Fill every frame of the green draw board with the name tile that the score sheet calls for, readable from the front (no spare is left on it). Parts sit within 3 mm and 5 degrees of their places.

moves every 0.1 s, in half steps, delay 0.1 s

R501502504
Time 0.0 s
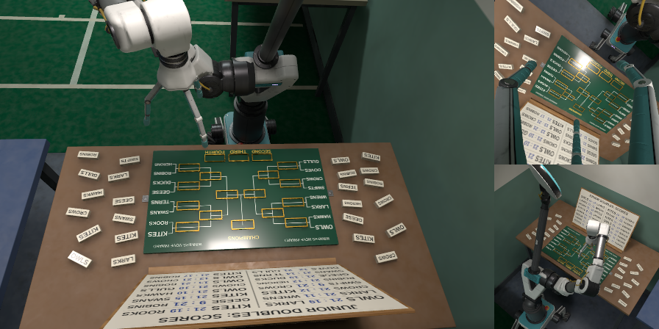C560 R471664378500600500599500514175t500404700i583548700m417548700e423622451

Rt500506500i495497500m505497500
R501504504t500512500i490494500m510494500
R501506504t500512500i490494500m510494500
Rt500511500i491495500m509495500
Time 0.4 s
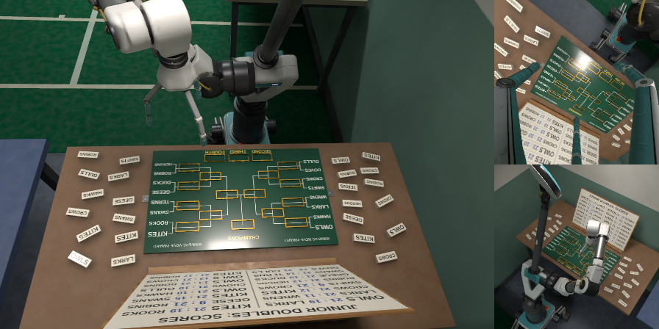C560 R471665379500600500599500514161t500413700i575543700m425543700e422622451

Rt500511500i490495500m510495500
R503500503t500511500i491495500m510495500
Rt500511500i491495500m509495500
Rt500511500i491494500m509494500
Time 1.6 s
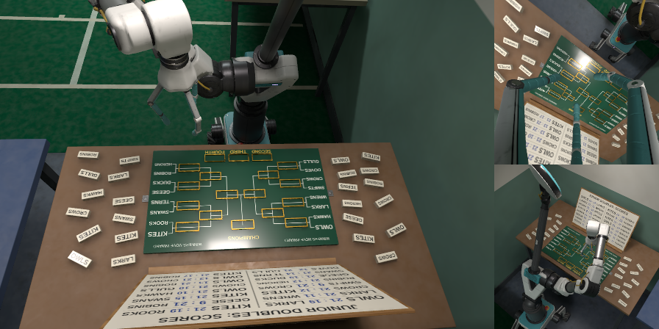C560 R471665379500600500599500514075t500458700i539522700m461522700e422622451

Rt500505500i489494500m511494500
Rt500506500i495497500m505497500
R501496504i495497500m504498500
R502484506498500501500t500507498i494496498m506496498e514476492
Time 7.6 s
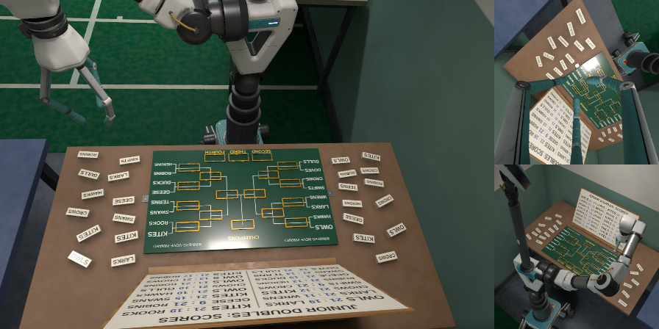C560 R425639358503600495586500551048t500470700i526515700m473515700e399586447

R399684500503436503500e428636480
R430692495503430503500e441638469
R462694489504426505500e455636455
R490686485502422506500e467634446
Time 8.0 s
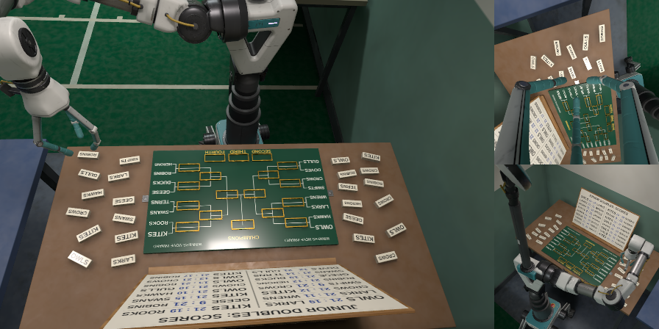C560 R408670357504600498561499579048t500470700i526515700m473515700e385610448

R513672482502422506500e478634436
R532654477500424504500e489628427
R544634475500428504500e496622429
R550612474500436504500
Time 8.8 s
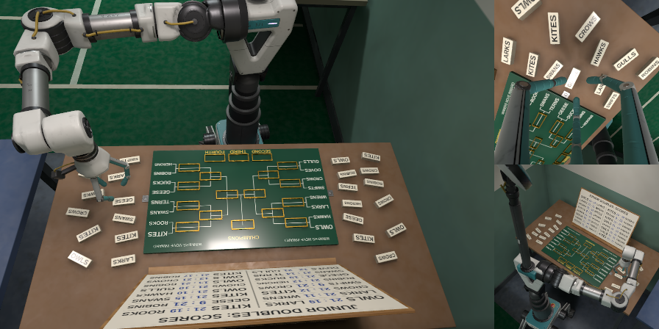C560 R417714349501600501490499600048t500470700i526515700m473515700e380641434

R508510499
hold
hold
hold
hold
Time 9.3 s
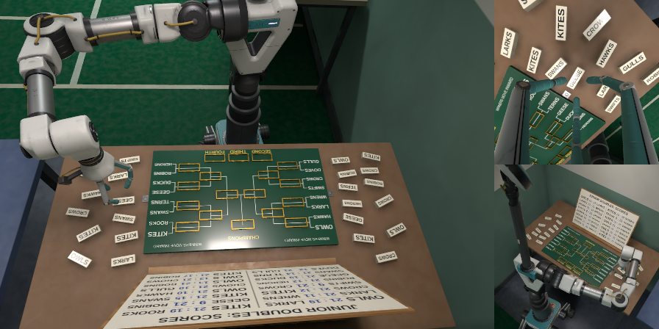C560 R419716348500600500485500599048t500470700i526515700m473515700e381644432

hold
R500500504
R498500505
hold
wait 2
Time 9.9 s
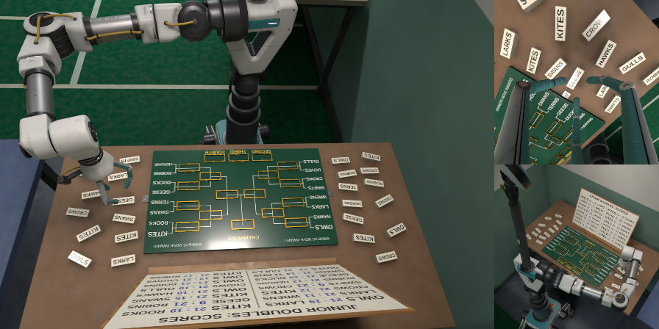C560 R418715348500600500485500599048t500470700i526515700m473515700e381644432

R501520502
R501538502
R501550502
R501546504499500503500
R501530504
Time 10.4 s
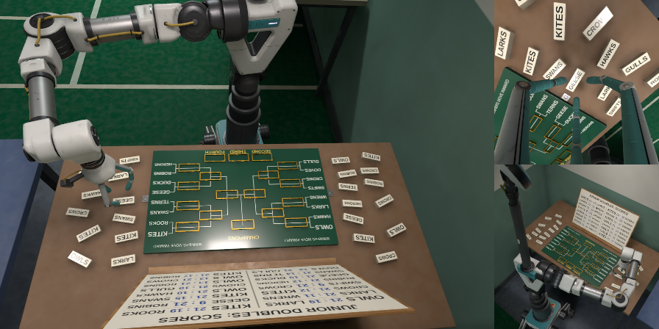C560 R418720348500600500485500599048t500470700i526515700m473515700e381644432

hold
hold
hold
hold
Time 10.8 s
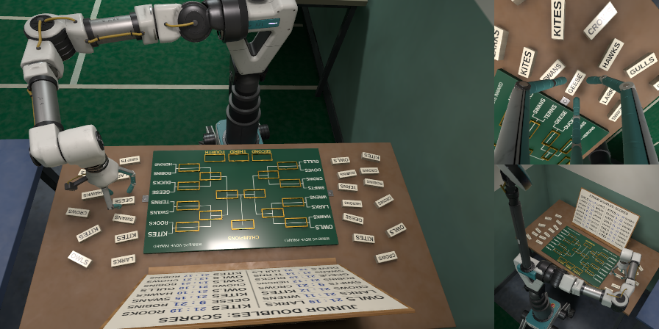C560 R418724348499600500485500599048t500470700i526515700m473515700e381645432

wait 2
R504516509499500498500
R507530512
R507538512
R503536507
R501528504
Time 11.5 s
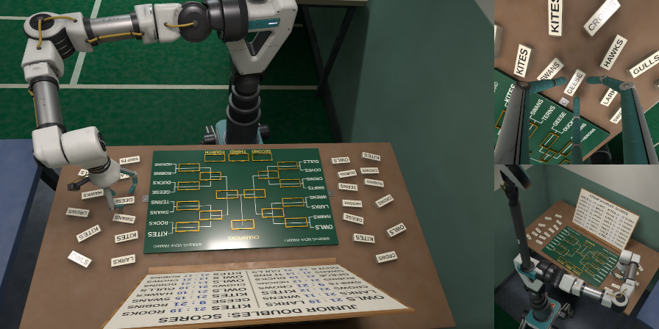C560 R419728349500600500485500599048t500470700i526515700m473515700e381644432

R501520504
R501512504
hold
hold
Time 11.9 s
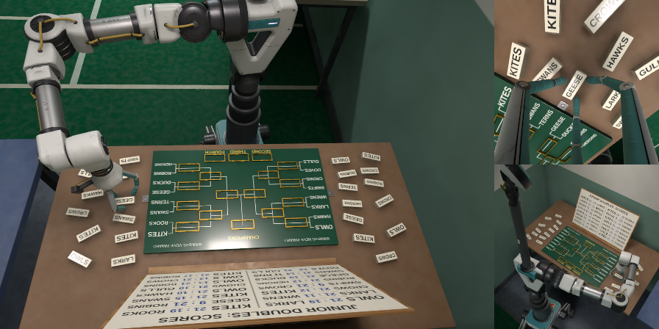C560 R419732349500600500485500599048t500470700i526515700m473515700e381645432

hold
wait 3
Rt500506500i495497500m506497500
Rt500512500i490494500m510494500
Rt500513500i489494500m511494500
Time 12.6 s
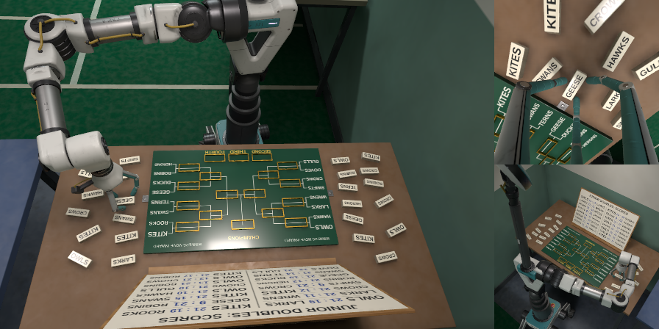C560 R419732349500600500485500599041t500473700i524514700m476514700e381645432

Rt500502499i498499499m503499499
Rt500505497i496496497m505496497
Rt500507497i494494497m506494497
R501494504t500508498i493494498m506494498
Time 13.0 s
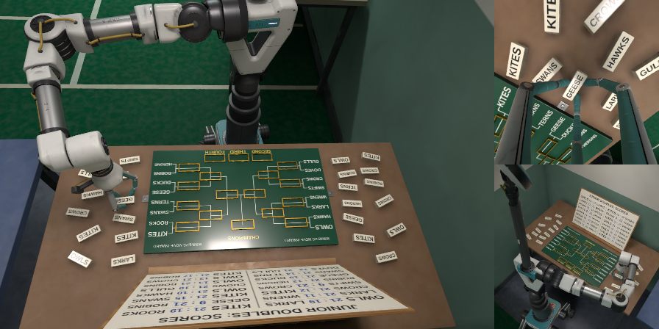C560 R419732349500600500485500599030t500478699i518511699m483511699e381645432

R501480504i495494498
R508464505500502500500i498495499m503494499
R523450509m502494499
R549450516500504500500
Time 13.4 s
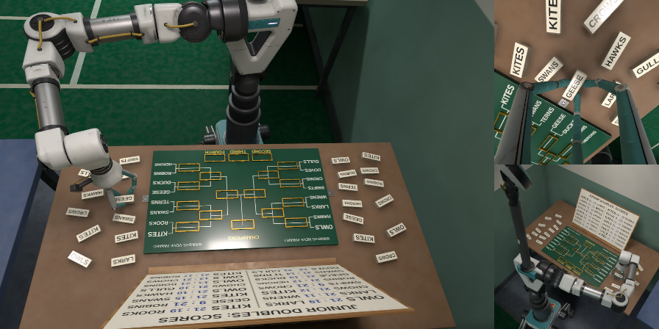C560 R420728350500600500486500599027t500478699i515510698m484511699e381645432

R579462523498504501500i499494499
R603480529498506501500
R615490533498506501500e519564450
R620496534500506500500i500494499m501493499
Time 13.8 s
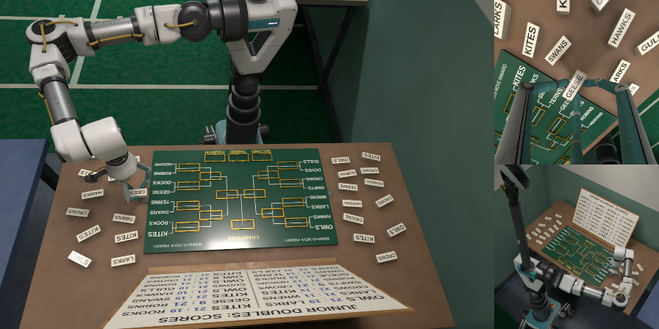C560 R433722353500600499488501599027t500477699i515510698m484510699e381647430

R620498534500506500500
R620500534500506500500
R615502533500506500500
R606502530499506498500
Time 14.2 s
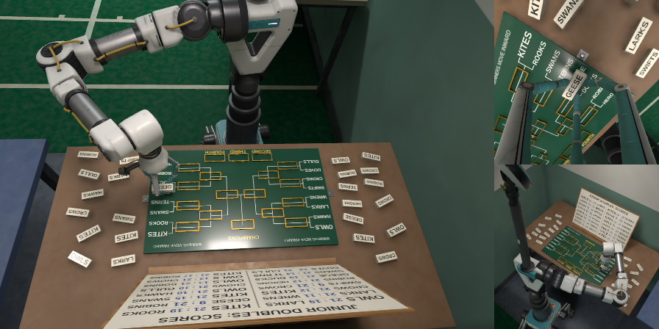C560 R453722358500600499492501600027t500477699i516510698m484510699e386658421

R592502527
R568506521500504500500
R542512514500502500500
R520514507
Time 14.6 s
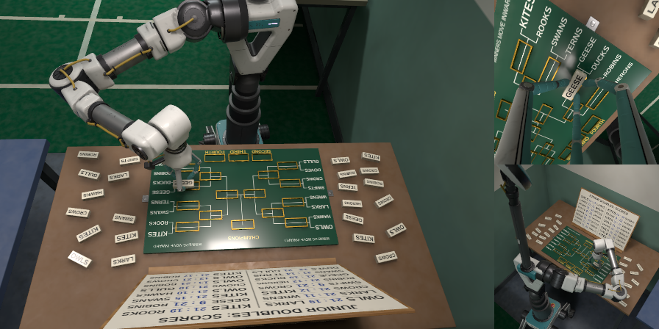C560 R467723362500600499494501600027t500477699i516510698m484510699e392667411

hold
hold
hold
hold
hold
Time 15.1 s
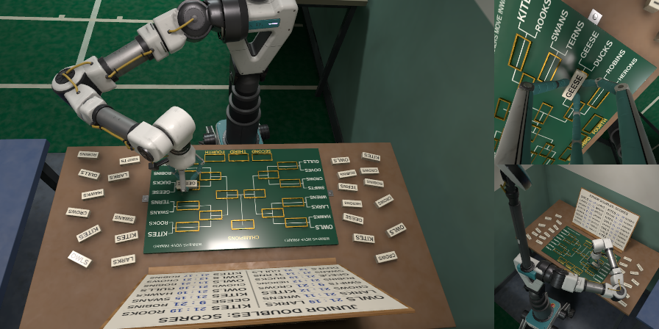C560 R469724362500600499495501600027t500477699i516510698m484510699e394669410

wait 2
R505506509
R507510512499500498500
R507514512
R505514509
R504514505
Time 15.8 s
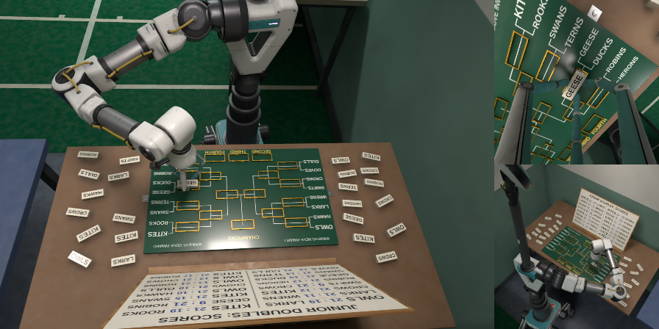C560 R469725363501600499495501600027t500477699i516510698m484510699e393669411

R501514504
R501514502
R501514502
R501510502
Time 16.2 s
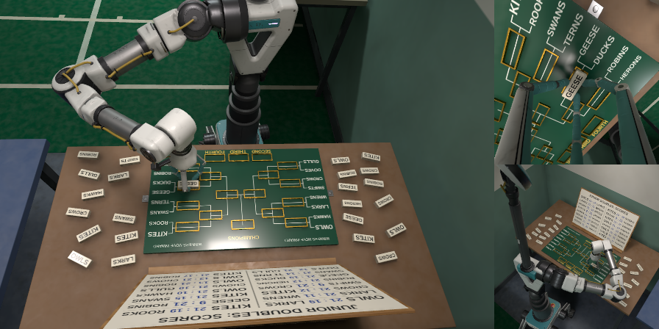C560 R470728364501600499495501600027t500477699i516510698m484510699e393670411

hold
hold
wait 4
Rt500505499i500497500m500497500
Rt500499500i500500501m500500501
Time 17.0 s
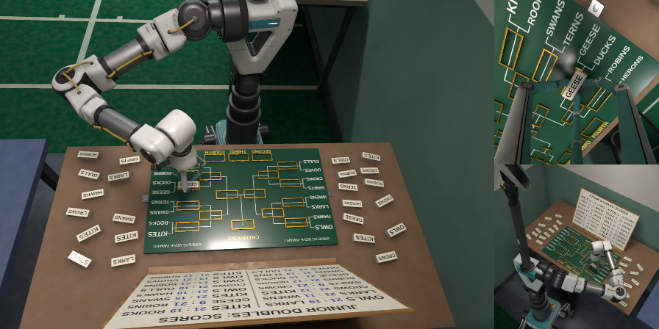C560 R470729364501600499495501600027t500477699i516509698m484510699e393670412

Ri501501500m499500500
Rt500499500i502501500m498501500
Rt500499500i503501500m497502500
Rt500498499i504502500m496502500
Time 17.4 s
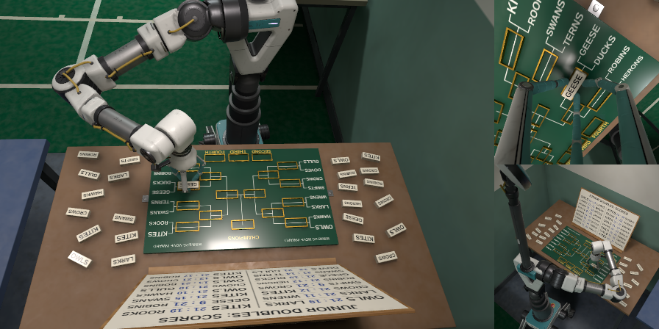C560 R470729364501600499495501600029t500475700i516510698m484510698e393670412

Rt500493500i510505501m490505501
Rt500495500i512506501m488506501
Ri512506502m488506501
Ri504502501m497502501
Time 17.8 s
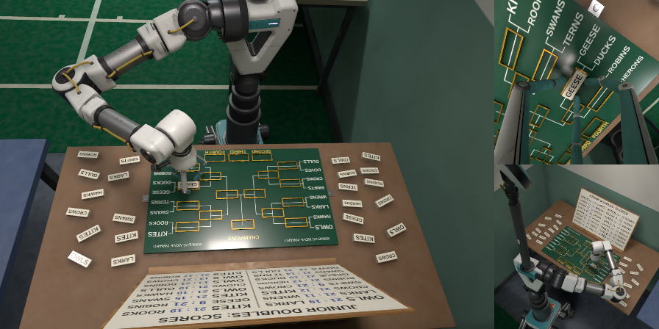C560 R469729364501600499495501600046t500469700i524514699m475514699e393670412

Rt500501500i499499500m501499500
Rm503498500
Ri498499500
hold
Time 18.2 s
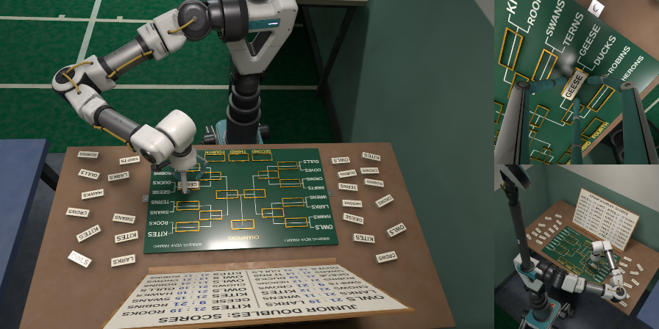C560 R469729364501600499495501600049t500470700i527515699m473515699e393670412

hold
hold
hold
R503502501
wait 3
R503486503
R498472501
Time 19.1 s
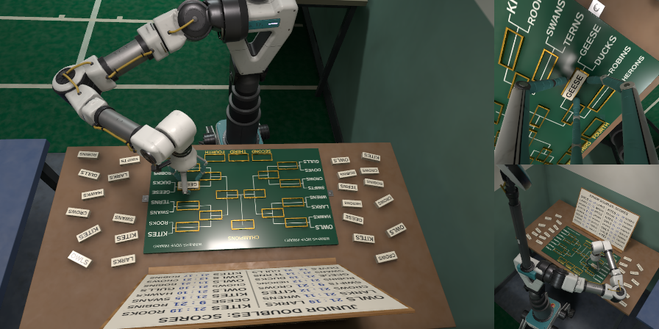C560 R470729364501600499495501600048t500470700i527515699m473515699e393670411

R483462489500502500500
R461462476500504500500
R432474462500508500500
R412486448500510500500
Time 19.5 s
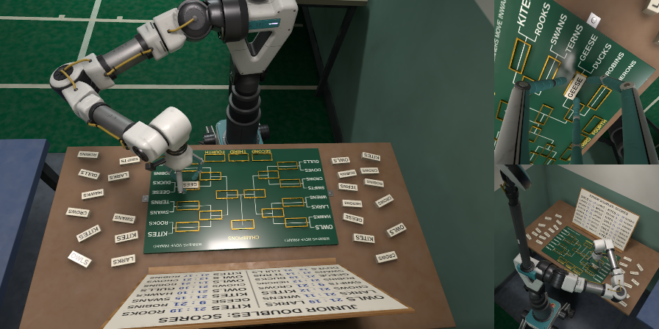C560 R466723361501600499496501600048t500470700i527515699m473515699e392668412

R398496440501512502500
R392500436501512502500
R392500436501512502500
R392498436501512502500
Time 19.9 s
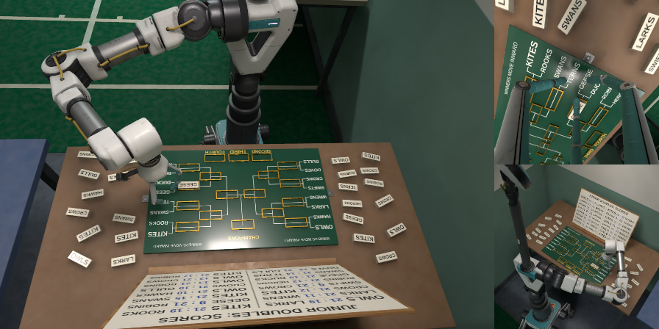C560 R449722350501600500503500600048t500470700i527515699m473515699e388662417

R395498437498512501500
R400500440499512503500
R412502448499512503500
R429504459
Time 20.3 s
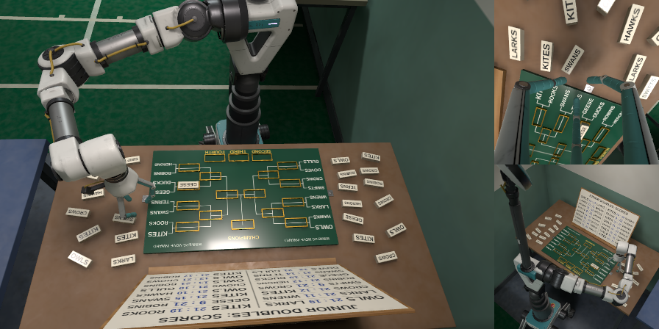C560 R431722340501600500510500600048t500470700i527515699m473515699e387659419

R453510473499506503500
R474514488
R490512497498502501500
hold
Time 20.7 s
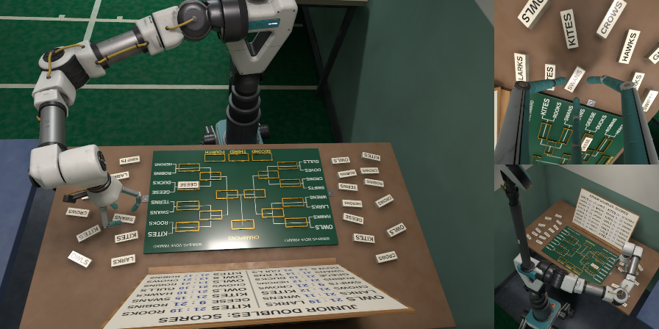C560 R423724335500600500513500599048t500470700i527515699m473515699e387660418

hold
hold
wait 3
R501514504
R501528504
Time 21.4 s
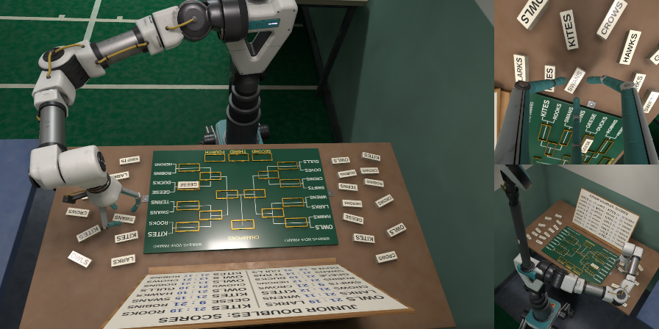C560 R423724334500600500513500599048t500470700i527515699m473515699e387660419

R501536504
R501536504500498500500
R501528504
R501522504
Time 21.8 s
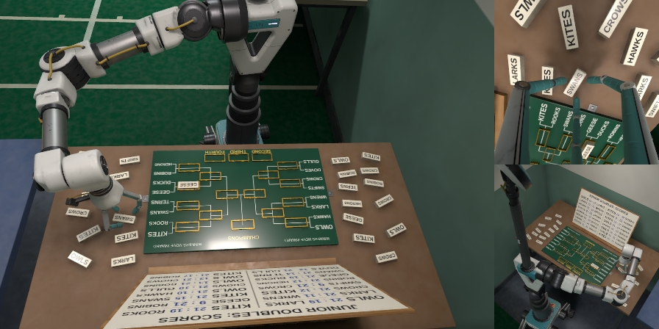C560 R423729335500600500513500599048t500470700i527515699m473515699e387661419

hold
hold
hold
hold
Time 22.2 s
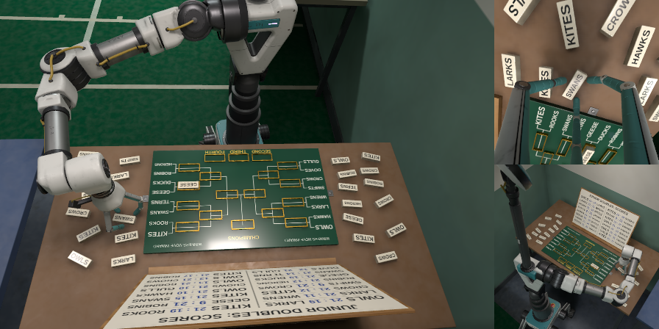C560 R423732335500600500512500599048t500470700i527515699m473515699e387661419

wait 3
Rt500506500i495497500m505497500
Rt500511500i490494500m510495500
Rt500512500i490494500m510494500
Rt500510500i490494500m510494500
Rt500503498i497498498m502497498
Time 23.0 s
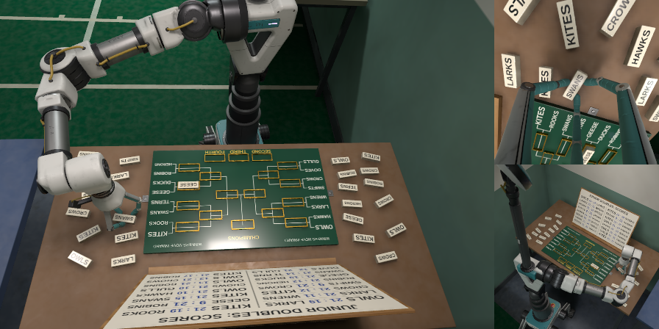C560 R423732335500600500512500599031t500478700i519512700m481512700e387661419

Rt500507497i494495497m506495497
R501494504i496495497m505495497
R501478504t500510498i494493498m507493498
R513460506m504494499
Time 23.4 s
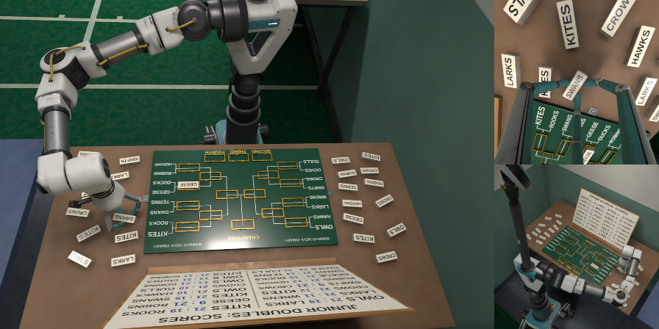C560 R423732335500600500512500599028t500478699i516511699m484511699e387661419

R534446511500498500500
R567450517498494501500i496492498m503493498
R600466526498490501500
R624482532498486501500
